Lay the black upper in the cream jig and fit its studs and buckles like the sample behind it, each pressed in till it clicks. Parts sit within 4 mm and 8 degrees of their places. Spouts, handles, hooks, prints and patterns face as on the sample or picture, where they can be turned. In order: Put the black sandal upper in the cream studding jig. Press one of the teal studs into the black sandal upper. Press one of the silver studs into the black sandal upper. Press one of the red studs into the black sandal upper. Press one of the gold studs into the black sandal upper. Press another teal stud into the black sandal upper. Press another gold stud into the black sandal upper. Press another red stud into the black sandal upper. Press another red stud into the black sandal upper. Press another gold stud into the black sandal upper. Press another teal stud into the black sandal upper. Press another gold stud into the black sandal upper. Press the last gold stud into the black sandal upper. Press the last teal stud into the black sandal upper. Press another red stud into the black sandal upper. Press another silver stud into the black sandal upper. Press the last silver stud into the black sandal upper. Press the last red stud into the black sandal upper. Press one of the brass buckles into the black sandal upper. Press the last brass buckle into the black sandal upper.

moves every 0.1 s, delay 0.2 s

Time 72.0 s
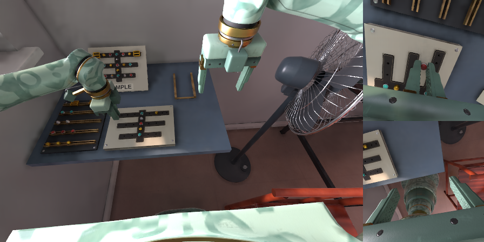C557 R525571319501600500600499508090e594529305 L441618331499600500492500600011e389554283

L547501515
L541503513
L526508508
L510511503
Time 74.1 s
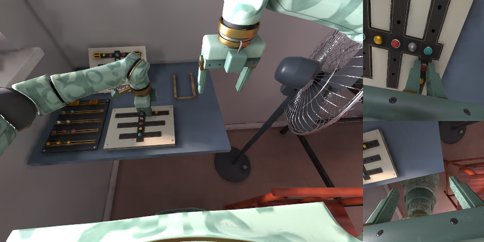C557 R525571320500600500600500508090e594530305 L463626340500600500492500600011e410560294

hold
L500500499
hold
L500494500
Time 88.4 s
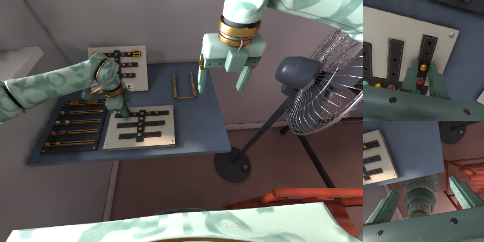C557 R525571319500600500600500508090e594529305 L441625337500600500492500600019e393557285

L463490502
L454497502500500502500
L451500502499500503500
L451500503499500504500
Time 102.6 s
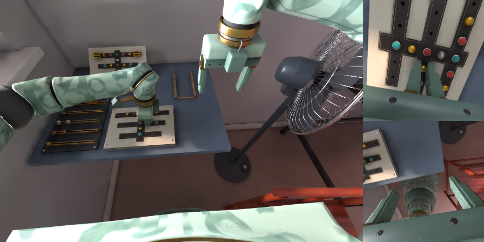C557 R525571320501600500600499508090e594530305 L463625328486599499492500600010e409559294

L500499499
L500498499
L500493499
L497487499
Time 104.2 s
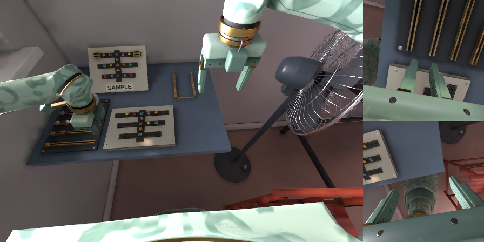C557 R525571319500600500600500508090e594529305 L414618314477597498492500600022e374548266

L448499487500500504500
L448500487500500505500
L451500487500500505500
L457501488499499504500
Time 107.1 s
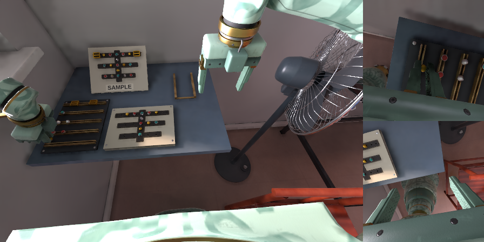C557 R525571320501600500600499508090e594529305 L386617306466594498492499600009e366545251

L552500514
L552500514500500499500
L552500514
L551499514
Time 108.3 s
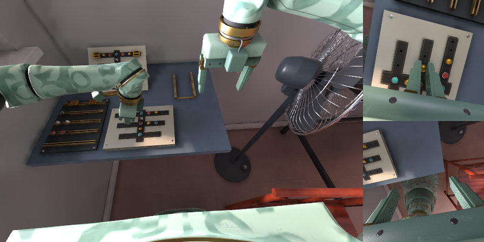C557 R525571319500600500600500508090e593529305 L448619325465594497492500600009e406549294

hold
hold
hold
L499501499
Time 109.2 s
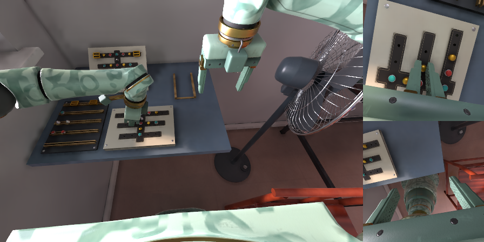C557 R525571320500600500600500508090e594530305 L448623326466594498492499600009e407551294

L500514500
hold
hold
hold
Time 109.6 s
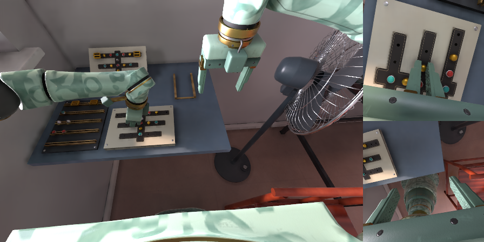C557 R525571320500600500600500508090e593530306 L449625327465594498492499600010e408552296

L499506499
L499501499499501499510
L499500499499500499509
hold
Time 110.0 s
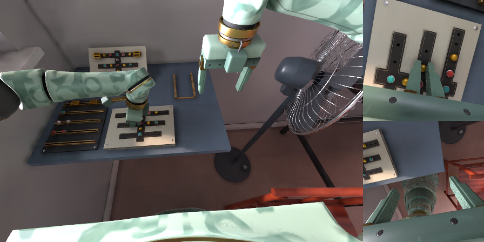C557 R525571320500600500600500508090e594530305 L449625326465594498492499600010e407552295

hold
L500498500
L500493500
L497487500
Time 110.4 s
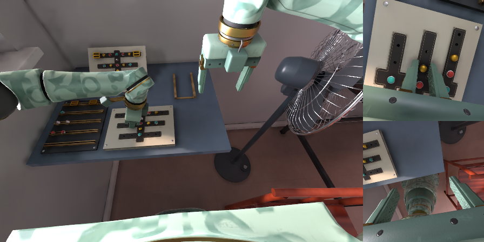C557 R525571320500600500600500508090e594529305 L448625326466594497492500600019e407552294

L485485502
L470486506500500500503
L457492508
L450497509
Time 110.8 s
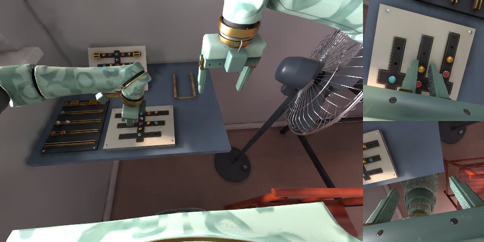C557 R525571320500600500600500508090e593529305 L444620327466594497492500600019e401547292

L448499509
L448499510
L448500510e477500481
L449500510
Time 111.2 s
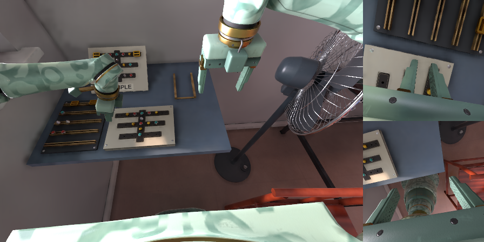C557 R525571320500600500600500508090e594530305 L425618330467594497492500600022e392545286

L449500510501500501500
L448499510
L448499509
L449499509
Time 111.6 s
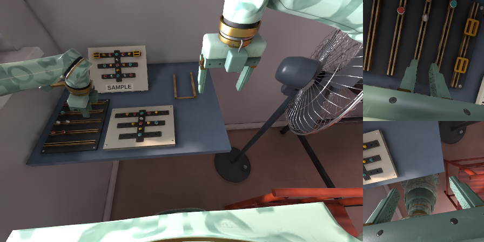C557 R525571319500600500600500508090e594529305 L399618334466594497492500600022e382544277

L452500509
L458501508
L473505505
L487508503
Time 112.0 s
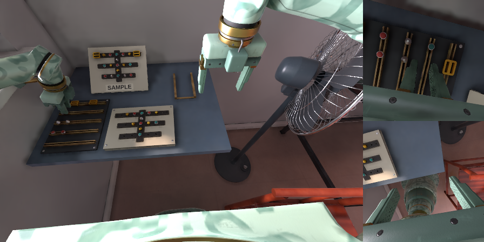C557 R525571319500600500600500508090e594529305 L377618338466594497492500600022e379544273

L496506501
hold
hold
hold
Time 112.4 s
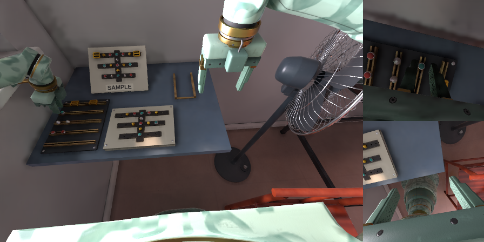C557 R525571319500600500600500508090e594529305 L371621339466594497492500600022e379546274

L500506499
L499511499
L500510499
L500506499
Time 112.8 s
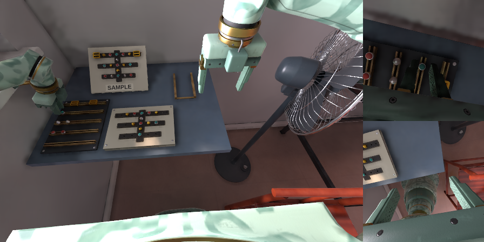C557 R525571319500600500600500508090e594529305 L371623339466594497492500600022e379547274

hold
hold
L501499500500500500478
hold
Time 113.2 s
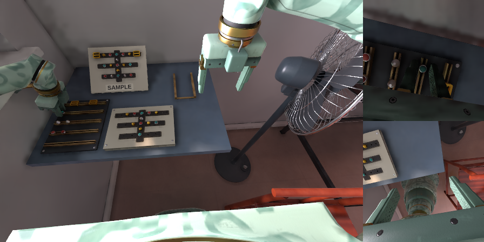C557 R525571319500600500600500508090e594529305 L371625339466594497492500600022e380548274

hold
L500500499
L500499499
L500493499
L502487499
L512483497
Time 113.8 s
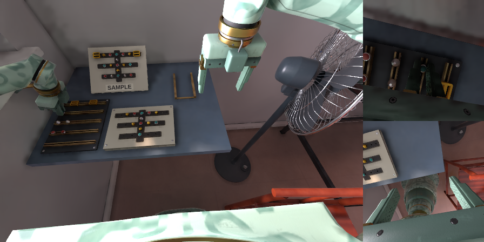C557 R525571319501600500600500508090e594529305 L371625339466594497492500600011e379547274

L523481494
L536487492
L545495490
L549499489
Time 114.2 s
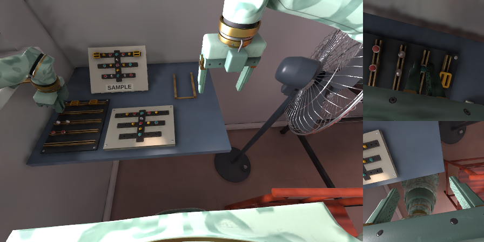C557 R525571319501600500600499508090e594529305 L379617337466594498492499600011e379543273

L550500489
L550500489
L550500489
L549500489
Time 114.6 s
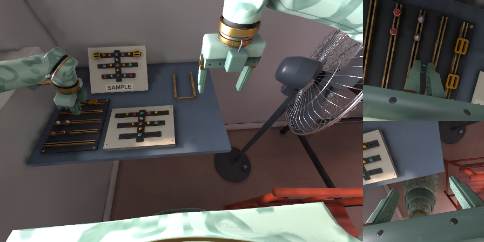C557 R525571319501600500600499508090e594529305 L400617333465594498492499600011e383543278

L549500489
L549499489
L549500489e523507517
L545502489499500499500e523510515
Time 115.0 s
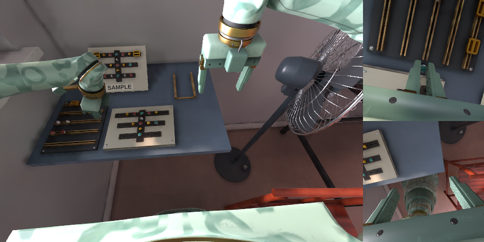C557 R525571319501600500600499508090e594529305 L422617329465594498492499600011e391544286

L539505491
L524508495
L510511497
L502507499
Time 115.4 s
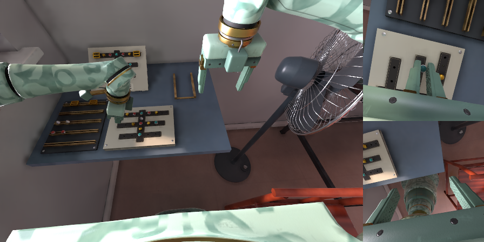C557 R525571320501600500600499508090e593529305 L440619325466594497492500600011e400548292

hold
hold
hold
L499503499
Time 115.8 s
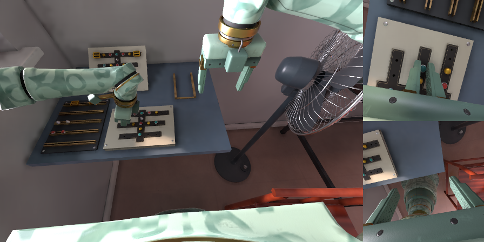C557 R525571320500600500600500508090e594529305 L441621325466594497492500600011e401549292

L498505499
L498506500
L499506500
L500510499
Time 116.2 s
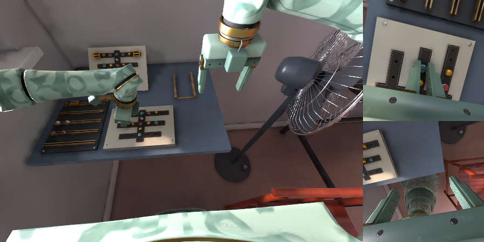C557 R525571320500600500600500508090e594529305 L441623325466594497492500600011e401550291

L500513499
L500513499
hold
hold
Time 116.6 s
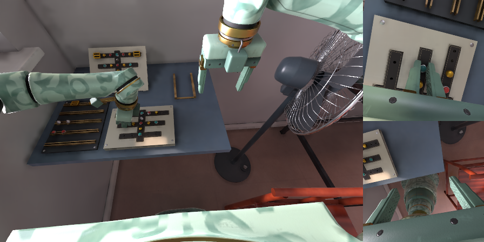C557 R525571320500600500600500508090e593530305 L441625326465594498492499600011e401551292

hold
L499506499
L499502499500501499510
L499501499500500499508
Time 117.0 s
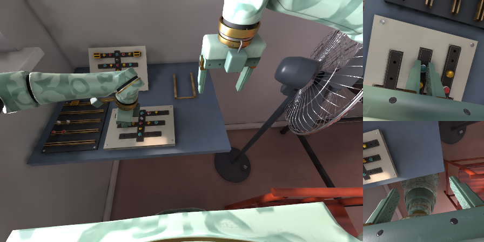C557 R525571320500600500600500508090e593530305 L441625325465594498492500600011e401551292

L499501499500500500500
hold
L500500499
L500495499
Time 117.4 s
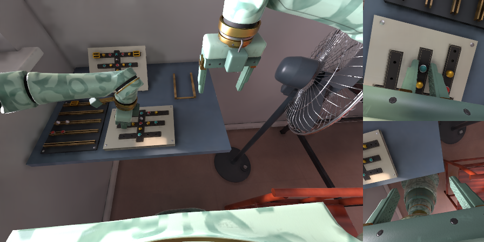C557 R525571320500600500600500508090e594529305 L441625325466594498492500600019e401551292

L498489499
L487484498
L475484496500500500503
L463490495500500499500
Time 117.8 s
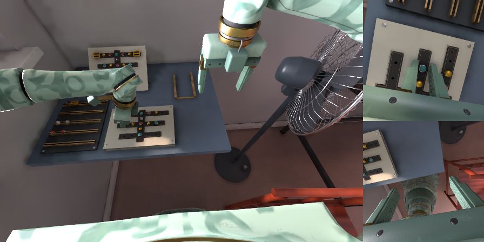C557 R525571319500600500600500508090e593529305 L438621325466594498492499600019e398548290

L455497494500500498500
L452500493500500496500
L452500493500500495500
L453500493501500495500
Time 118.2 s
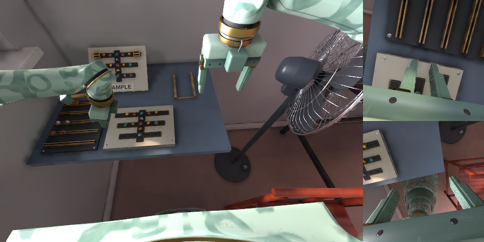C557 R525571320500600500600500508090e594529305 L420618322469595498492500600022e384545279

L453500494501500495500
L453500493500500495500
L453500493500500495500
L456500494501500495500
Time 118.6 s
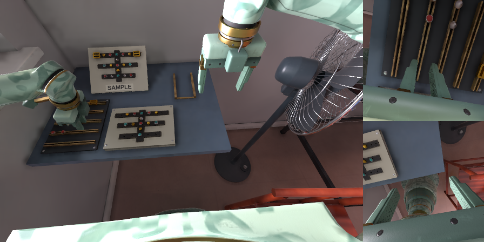C557 R525571320500600500600500508090e594529305 L400619318478597498492500600022e372544264

L463501495501500495500
L476505496500500496500
L489508498500500498500
L497506500
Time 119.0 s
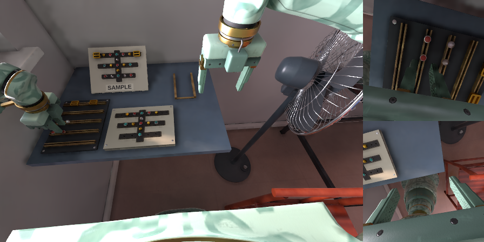C557 R525571320500600500600500508090e594529305 L384620316485599499492500600022e367544253

hold
hold
hold
L501506499
L501512499
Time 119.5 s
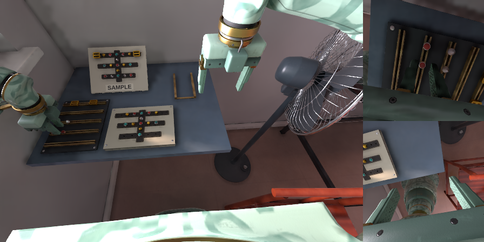C557 R525571320500600500600500508090e594529305 L383621316486599499492500600022e367544253

L500510500
L500506500
hold
L500500499
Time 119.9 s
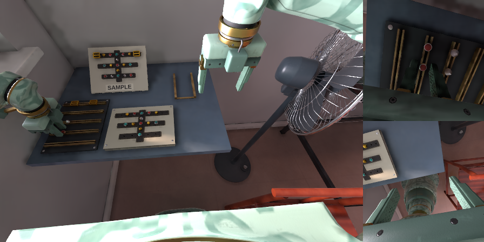C557 R525571320501600500600499508090e594529305 L383625316486599499492500600022e367546254

L500499499500500499478
hold
hold
hold
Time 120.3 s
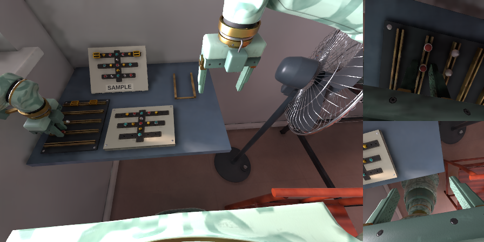C557 R525571320500600500600500508090e594529305 L383626316486599499492500600012e367546253

hold
L500493499
L502486499
L515482499
L529482499
